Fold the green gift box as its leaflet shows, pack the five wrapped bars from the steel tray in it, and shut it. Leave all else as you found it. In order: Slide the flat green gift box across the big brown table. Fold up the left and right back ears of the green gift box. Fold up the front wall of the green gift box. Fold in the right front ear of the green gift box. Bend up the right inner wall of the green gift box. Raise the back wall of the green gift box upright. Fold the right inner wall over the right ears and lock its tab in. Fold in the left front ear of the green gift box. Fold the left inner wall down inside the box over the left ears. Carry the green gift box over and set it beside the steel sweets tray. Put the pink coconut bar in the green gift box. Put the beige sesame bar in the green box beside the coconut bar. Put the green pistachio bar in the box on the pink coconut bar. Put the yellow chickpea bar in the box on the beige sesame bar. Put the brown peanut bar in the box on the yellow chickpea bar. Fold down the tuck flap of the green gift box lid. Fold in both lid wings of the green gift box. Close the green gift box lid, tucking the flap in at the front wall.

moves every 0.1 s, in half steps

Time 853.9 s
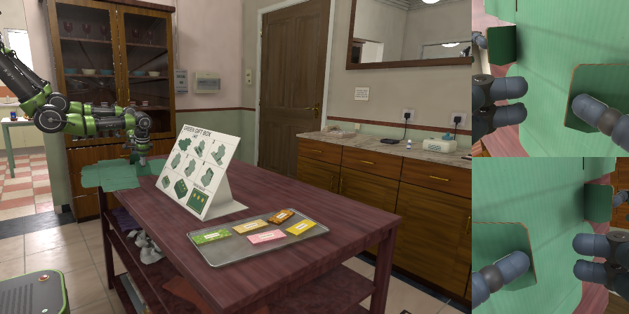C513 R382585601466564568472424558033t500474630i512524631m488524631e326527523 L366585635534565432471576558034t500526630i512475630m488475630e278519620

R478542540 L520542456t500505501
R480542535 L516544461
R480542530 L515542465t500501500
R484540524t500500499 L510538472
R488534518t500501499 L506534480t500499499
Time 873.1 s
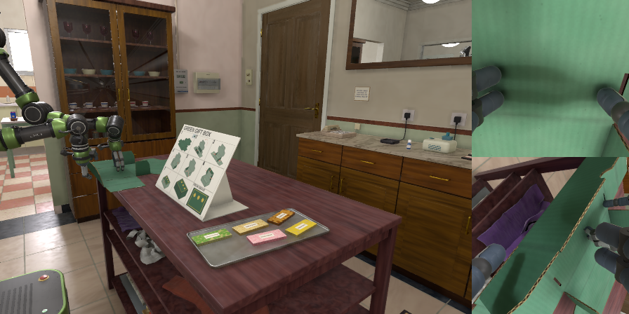C513 R342584560487566574495425566075t500453646i512545647m488545647e273538489 L347600620504600502444501583079t500548645i512452645m488453646e270529595

hold
Lt500499501i500501501
Lm500500501
hold
hold
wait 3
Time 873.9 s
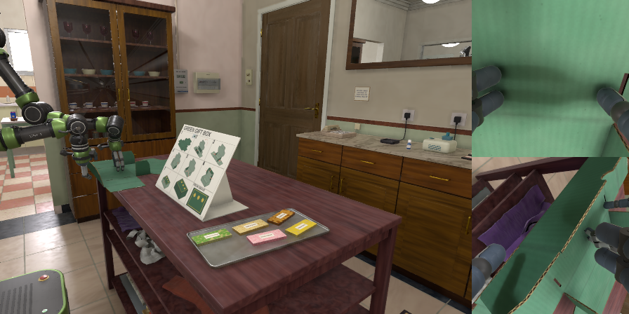C513 R342584559487566574494425566075t500453646i512545647m488545647e273538489 L347600620504600502444501583079t500548645i512452646m488453647e270529595

R504506489501482502500
R510512483501466502500 Lt500500501
R518520486501466502500
R518526496500476500500
R513520501500488500500
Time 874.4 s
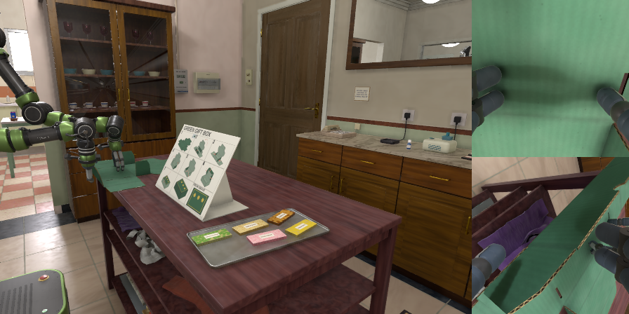C513 R344587557473565571483424563075t500453646i512545647m488545647e278539492 L347600620504600502444500583079t500549646i512452646m488453647e270529595

Lm500499500
Li500500501
hold
hold
R512500503
R525500507
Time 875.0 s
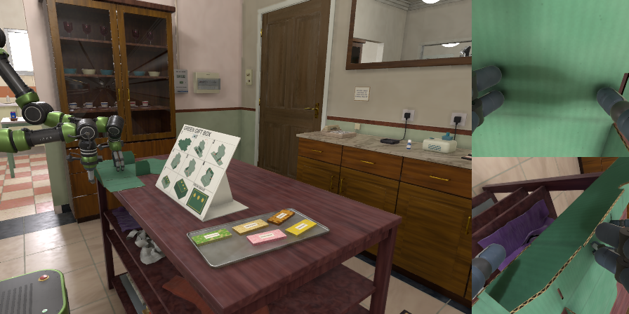C513 R345588557472565570482424563075t500453646i512545647m488545647e279539493 L347600620503600502444500583079t500548646i512452646m488453646e271529595

R535496511
R539494514
R539490520501500497500
R540492526502500495500
R538492538504494494500
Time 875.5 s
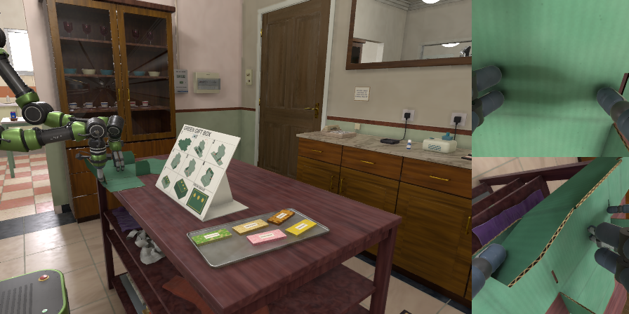C513 R354587561473565571481424562075t500453646i512545647m488545647e287540497 L347600620503600502444500583079t500548646i512452646m488453646e271529595

R535492546506486493500
R527492556504476494500
R516494561503466497500
R504494564501460497500
R491494565500458500500
